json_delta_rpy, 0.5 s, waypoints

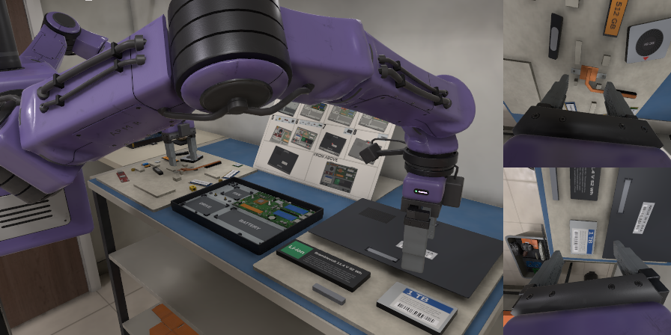R 555 -407 116, 0 0 -100, 87 50 0, 94. L 455 394 49, 2 -11 -99, 98 22 0, 66. Base. Camera 94 -742 445, 44 83 -35, 87 -48 -4

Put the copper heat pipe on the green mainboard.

{"right": {"position": {"x": 0.1, "y": 0.3, "z": 0.1}}, "left": {"position": {"x": -0.1, "y": 0.3, "z": -2.9}, "grip": 0.19}, "base": {"forward": -0.1, "left": 0.0, "turn_left": 0.0}}
